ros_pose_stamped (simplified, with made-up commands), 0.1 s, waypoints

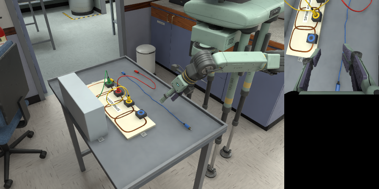R 587 72 948, 16 -52 -84, -98 -1 -18, 54. Base. Camera 1191 581 1531, -54 -61 -59, -74 67 -2
pose: {position: {x: 0.5874, y: 0.0718, z: 0.9476}, orientation: {x: 0.665, y: -0.691, z: 0.252, w: 0.128}}
gripper: {position: 0.0543}
base: {forward: 0.0000, left: 0.0000, turn_left: 0.000}

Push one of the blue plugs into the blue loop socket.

pose: {position: {x: 0.5816, y: 0.0887, z: 0.9487}, orientation: {x: 0.660, y: -0.713, z: 0.217, w: 0.100}}
base: {forward: -0.0004, left: -0.0003, turn_left: 0.000}
